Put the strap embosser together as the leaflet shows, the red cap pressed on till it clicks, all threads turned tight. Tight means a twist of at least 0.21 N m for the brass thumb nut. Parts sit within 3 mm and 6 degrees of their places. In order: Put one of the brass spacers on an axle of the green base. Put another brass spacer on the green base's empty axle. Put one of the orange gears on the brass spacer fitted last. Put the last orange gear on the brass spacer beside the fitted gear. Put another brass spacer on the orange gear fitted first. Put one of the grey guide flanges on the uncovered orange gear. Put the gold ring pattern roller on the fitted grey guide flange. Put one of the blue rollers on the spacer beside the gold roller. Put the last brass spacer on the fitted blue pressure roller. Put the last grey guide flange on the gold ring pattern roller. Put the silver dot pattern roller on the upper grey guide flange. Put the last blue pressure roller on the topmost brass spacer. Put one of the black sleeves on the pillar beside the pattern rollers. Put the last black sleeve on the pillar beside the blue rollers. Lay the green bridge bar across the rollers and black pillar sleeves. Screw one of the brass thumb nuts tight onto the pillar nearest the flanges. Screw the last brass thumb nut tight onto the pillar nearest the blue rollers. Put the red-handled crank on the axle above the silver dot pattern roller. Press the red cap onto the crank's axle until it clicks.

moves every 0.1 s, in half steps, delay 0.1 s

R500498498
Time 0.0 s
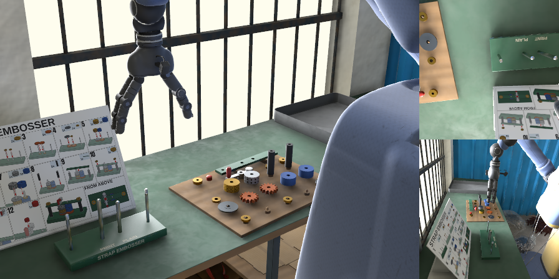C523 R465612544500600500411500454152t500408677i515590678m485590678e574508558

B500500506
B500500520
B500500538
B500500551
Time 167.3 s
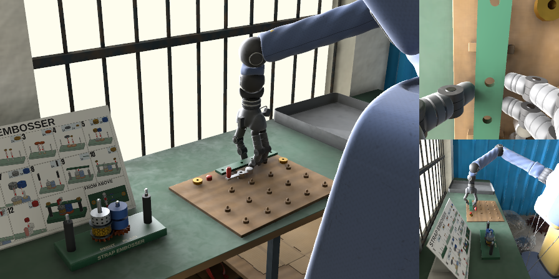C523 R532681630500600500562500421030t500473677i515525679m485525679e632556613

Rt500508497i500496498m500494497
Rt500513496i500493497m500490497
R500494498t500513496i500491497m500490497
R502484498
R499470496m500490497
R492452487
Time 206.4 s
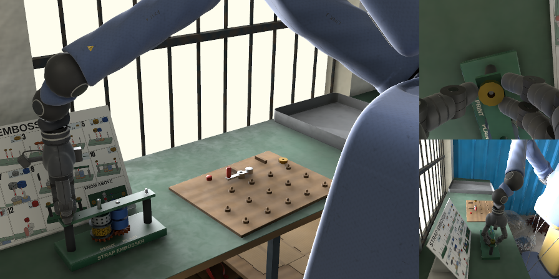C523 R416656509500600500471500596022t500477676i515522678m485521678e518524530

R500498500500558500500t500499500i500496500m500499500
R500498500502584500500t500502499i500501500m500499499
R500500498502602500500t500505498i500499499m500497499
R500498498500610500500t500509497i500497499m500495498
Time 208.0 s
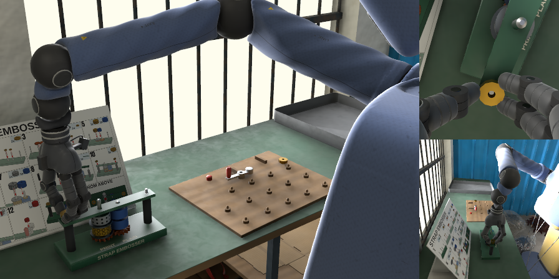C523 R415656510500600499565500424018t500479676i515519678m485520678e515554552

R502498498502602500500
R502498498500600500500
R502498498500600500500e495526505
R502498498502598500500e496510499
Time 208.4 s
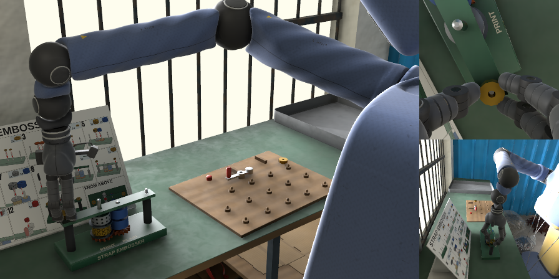C523 R416656510500600500496500400018t500479676i515520678m485520678e514560554

R501498496502598500500e495504495
R501498496500598500500e498502498
R500498498500598500500e495506497
R500498498500598500500e498504498
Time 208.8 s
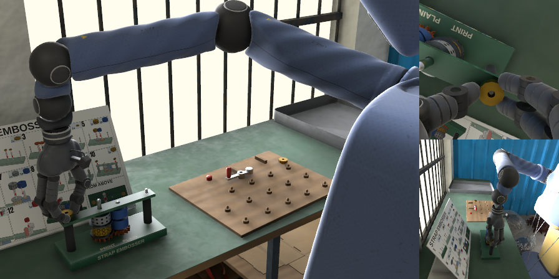C523 R416656510500600500425500434018t500479676i515519678m485519678e514560554

R500498498500598500500e497500496
R500498498500598500500e497500496
R500498498500598500500e495504497
R500498498500598500500e495504497
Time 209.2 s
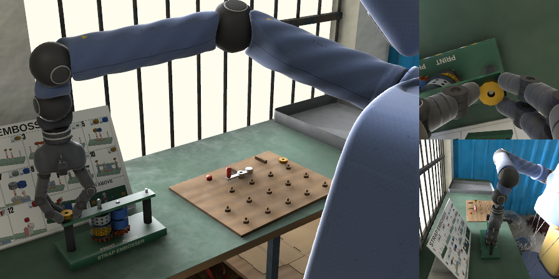C523 R416656510500600500400500491018t500479676i515519677m485519678e514560554

R500498498502594500500e497502496
R500498498502562500500
R500498498500524500500
hold
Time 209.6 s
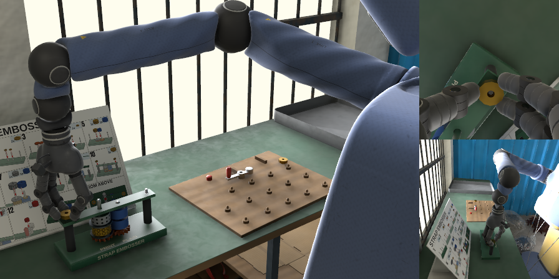C523 R416656509500600500410500545018t500478676i515519677m485519678e514561554

hold
R502498500500496500500t500506498i500497499m500496498e501490496
R500496500500490500500t500502499i500499499m500498499e503476491
R500496500500474500500t500499500i500501500m500501500e503456481
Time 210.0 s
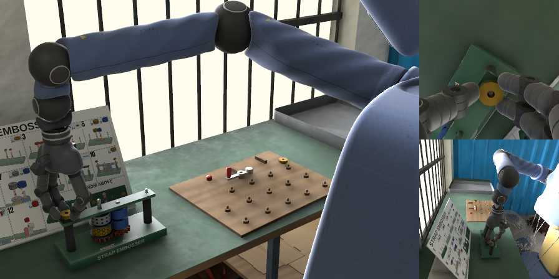C523 R416657509500600500410500544018t500478676i515519677m485519678e514558553

R500496500500452502500t500498500i500502500m500502500e506438475
R502496500500426502500t500497500i500504500m500504500
R502496502500404500500t500496500i500505500m500505500e506456479
R502498502500396500500
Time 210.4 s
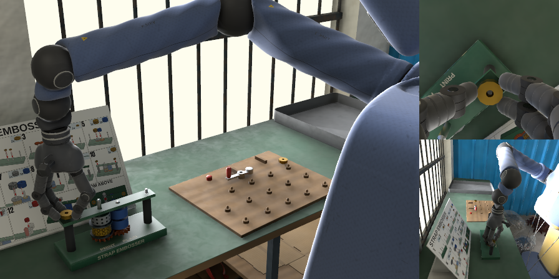C523 R416656509500600500400500504024t500475677i515522677m485522678e516547549

R500496502500394500500m500503500
R500498500498400500500i500502501
R500496500498408500500
R502498498500412500500m500501500
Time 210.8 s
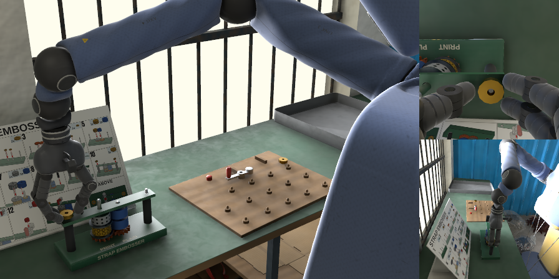C523 R416656510500600500424500435030t500472677i515525678m485525678e517540545

R500496500500402502500
R500498498498396502500
R498496500498390500500e504460465
R500498498500390500500
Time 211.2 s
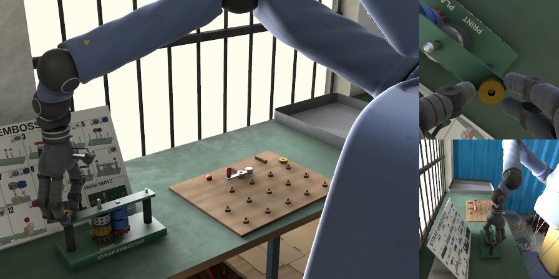C523 R416656510500600500487500401031t500472677i515526678m485526678e517532538

R500496498500390502500
R500496498500392502500
R500496498500402500500e501468457
R501498496500412500500
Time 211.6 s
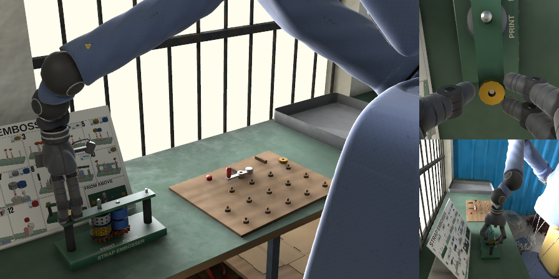C523 R415656510500600500562500422031t500472677i515526678m485526678e518524529

R502496498498414500500e500492486
R502498498498414502500e498504502
R500498500498416502500e497510509
R502498498500416500500e495512509
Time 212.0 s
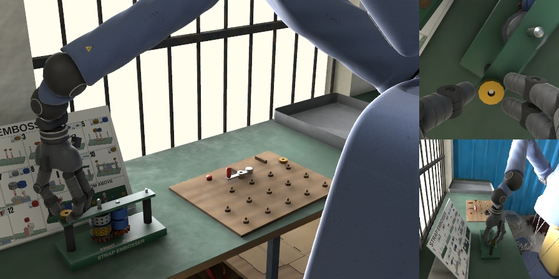C523 R415656510500600500597500474031t500472677i515526678m485526678e518522527

R501498496500414500500e496506501
R501498496500416500500e496504499
R501496496500416500500e497508505
R504496497500416500500e498504502
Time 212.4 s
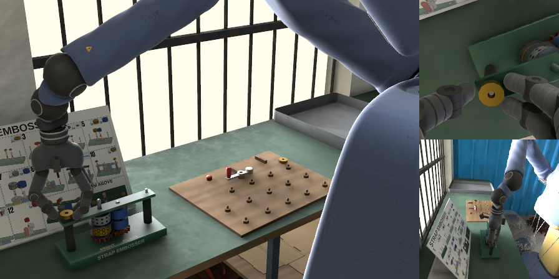C523 R415656509500600500594500535031t500472677i515526678m485526678e518522527

R504498497500414500500e498504500
R504498497500414500500e499500496
R502498498498416500500e498504500
R502496498500416500500e499508506
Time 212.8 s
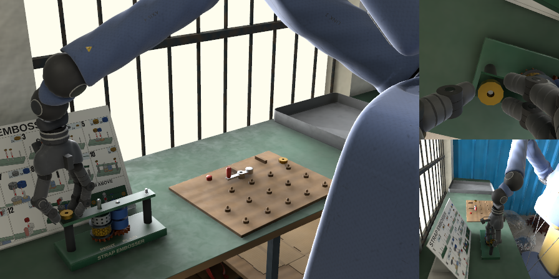C523 R415656509500600500555500584031t500472677i515526678m485526678e518522527

R504498497500414502500e498504502
R504498497500414500500e498502500
R504496499500416500500e498502498
R502498500498422500500e498504500
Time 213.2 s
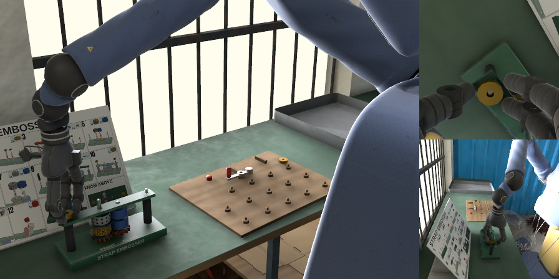C523 R416656509500600500487500599031t500472677i515526678m485526678e518521527

R502498500500450500500
R502496500500482500500
R502498498
hold
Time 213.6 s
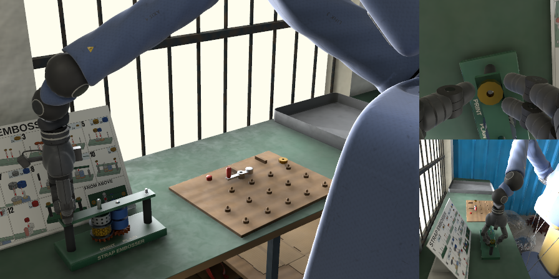C523 R416656509500600500466500594031t500472677i515526678m485526678e519521526

hold
hold
R502496500500502500500t500505500i500495500m500496500e496514513
R502496498500504500500e495518519
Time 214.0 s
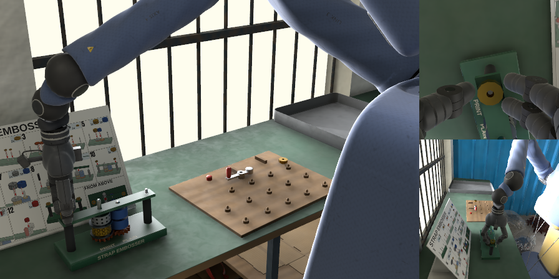C523 R416656509500600500466500594030t500473677i515525678m485526678e519521527

R502498498500508500500t500505500i500494500m500496500e496520521
R502498498500516500500t500502500i500494500m500496500e495522519
R502498500500536500500t500499500i500494500m500496500
R502498498500560500500i500500499m500496501
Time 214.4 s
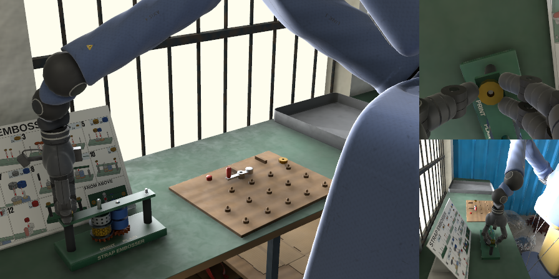C523 R416656509500600500486500599021t500476677i515519679m485520678e518525532

R500498498502584500500m500495500
R500498498502602500500t500502499i500498499m500499499
R500498498502610500500t500505498i500494499m500497498
R500498498500610500500t500508498i500492499m500495498
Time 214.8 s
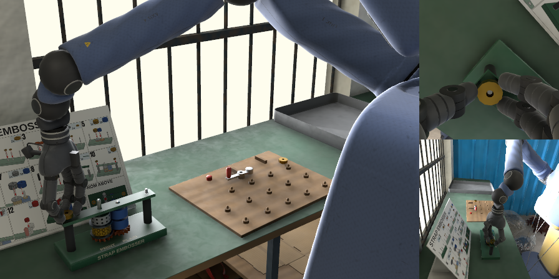C523 R415656509500600500548500588020t500476676i515518678m485520678e517533539

R500498498500602500500t500508497i500493498m500494498
R500498498500592500500t500507498m500494498
R500498498500586498500e490528510
R500498498500592498500
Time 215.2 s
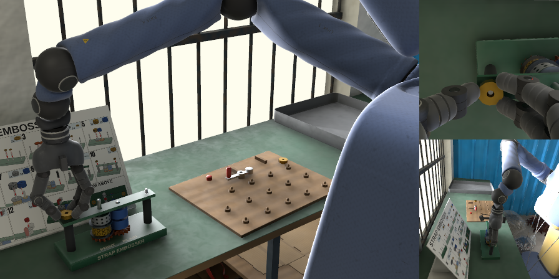C523 R415656510500600499593500536017t500478676i515517678m485519678e516540545

R500498498502602500500
R500500500502606500500
R500498500502606500500
R500498500500606500500e493540516
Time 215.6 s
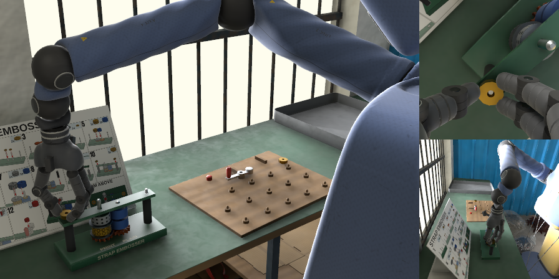C523 R415656510500600500588500452017t500478676i515517678m485519678e515548549

R500500500500604500500
R502498500500602500500
R500498498502602500500
R500498498502602500500
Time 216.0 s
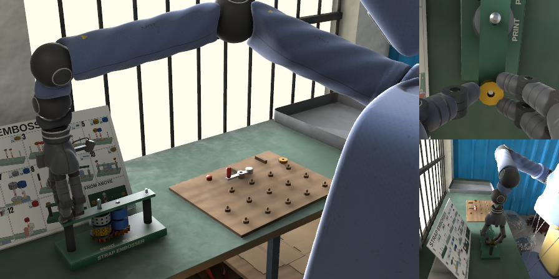C523 R416656510500600500532500405017t500479676i515517678m485519678e515556553

R502498498500600500500e491532506
R502498500500598500500e495522505
R502498498500598500500e496512501
R502500498500598500500e498506500
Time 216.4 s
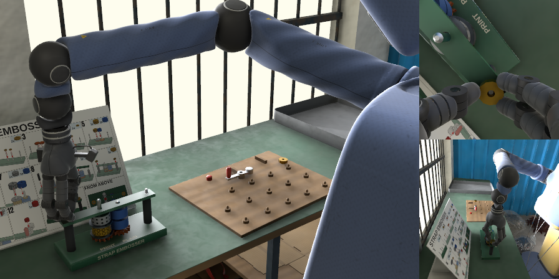C523 R416656510500600500461500408017t500478676i515517678m485519678e514560554

R502498498500598500500e498502498
R502498498502598500500e497502496
R502500498502598500500e497502496
R500498498500598500500i500492497e497500496
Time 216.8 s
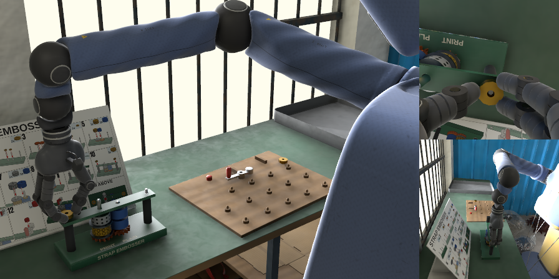C523 R416656510500600500414500449017t500478676i515517678m485519678e514560554

R500498498500598500500e498504498
R502498500500598500500e498506500
R502498500500598500500e498502498
R502498498500592500500e495504497
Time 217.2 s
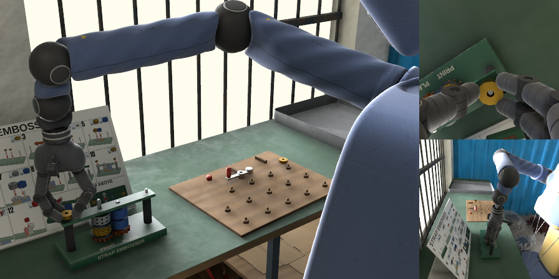C523 R416656509500600500404500527017t500478676i515517678m485519678e514560554

R502498500500558500500
hold
hold
hold
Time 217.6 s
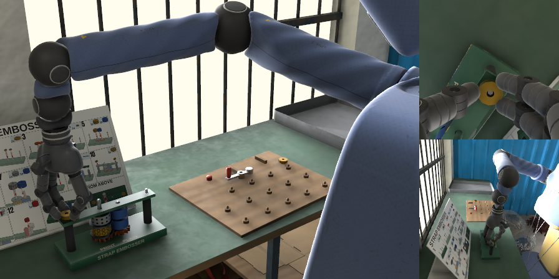C523 R416656509500600500410500543017t500478676i515517678m485519678e514561554

Rt500503499i500496499m500498500e499488492
R502498500502492500500t500499500i500499500m500499500e500476488
R504496499502472500500t500499500i500502500m500502500e505452481
R504496499500452500500t500497500i500503500m500503500e508436474
R502496500498426500500t500496500i500504500m500504500
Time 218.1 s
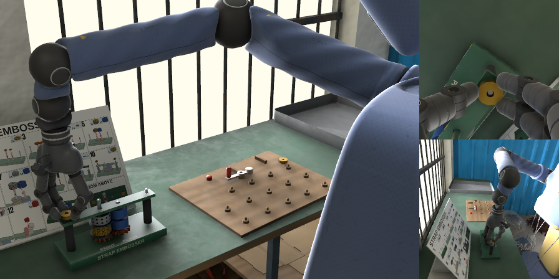C523 R416656509500600500405500532020t500477676i515519678m485520678e515552551

R502496502500404500500t500496500m500504500e506456479
R502498502500394500500t500499500i500502500m500503500
R500496502500394500500i500501499e504460477
R500498500498402500500
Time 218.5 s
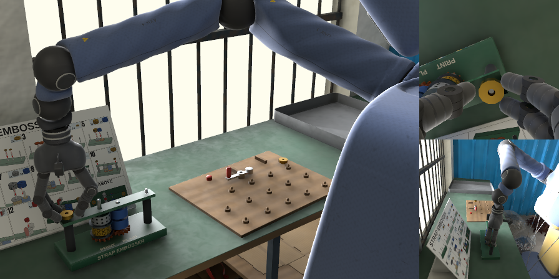C523 R416656510500600500407500464028t500473676i515523678m485524678e516542546

R500496500498410500500i500503500m500501500
R500498498500412502500t500499500
R500496500500402502500m500501500
R500498500500396500500
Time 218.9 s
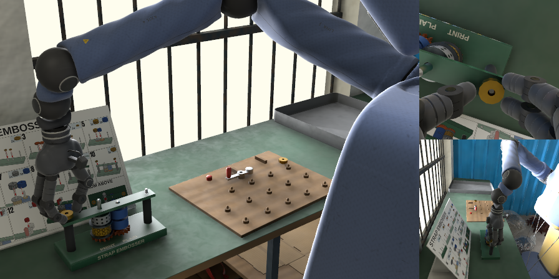C523 R416656510500600500460500408030t500473676i515525678m485525678e517536542

R500496500498392500500
R500498498498390500500e502464463
R500496498500388502500
R499496496500392502500
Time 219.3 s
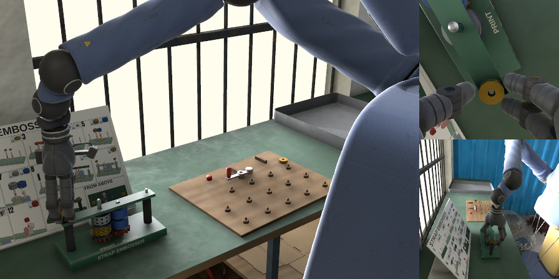C523 R415656510500600500538500408030t500473676i515525678m485526678e518527534

R500496498500402500500
R500498498498412500500
R500496498498416500500e499490484
R502498498500416502500e499500494
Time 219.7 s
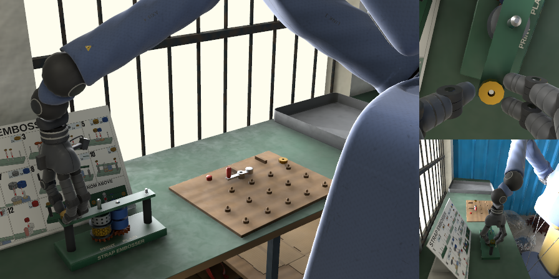C523 R415656510500600500588500452030t500473676i515525678m485526678e518522527

R502498498500414502500e499506504
R502498498500414500500e498504502
R501496496500416500500e496504501
R501498496500416500500e497508505
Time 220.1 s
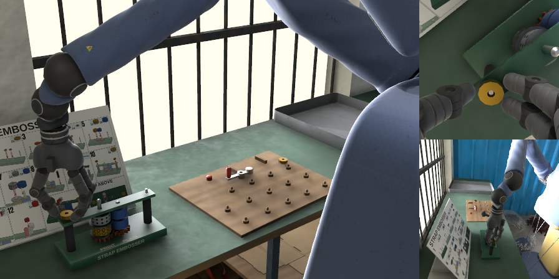C523 R415656510500600500599500513031t500473676i515525678m485526678e518522527

R504498497500416500500e498506502
R502498498500416500500e498504500
R501496496500416500500e497508505
R503496495498414500500e498506502
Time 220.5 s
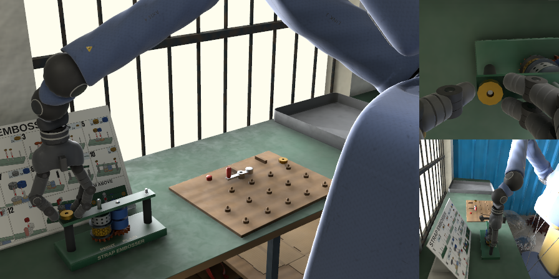C523 R415656509500600500578500563031t500473676i515525678m485526678e518522527

R504498497498414500500e498504500
R504498499500416500500e498502498
R502498498500416500500e496504501
R502498498500416500500e497508505
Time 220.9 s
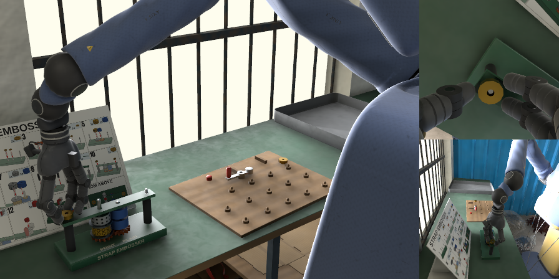C523 R416656509500600500527500596031t500473676i515525678m485526678e518521527

R504498499500416500500e498506502
R504498499500422500500e500502500
R502496498500450500500
R502496498500482500500
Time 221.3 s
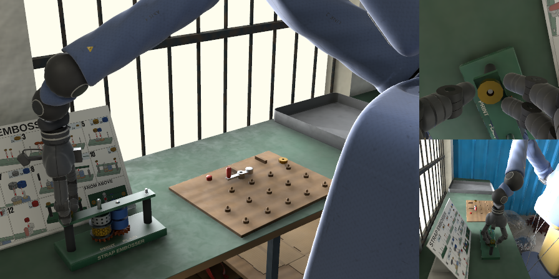C523 R416656509500600500469500595031t500473676i515525678m485526678e519521527

hold
hold
R500498500t500504500i500496500m500496500e496514513
R500498500500504500500i500495500m500495500e497518519
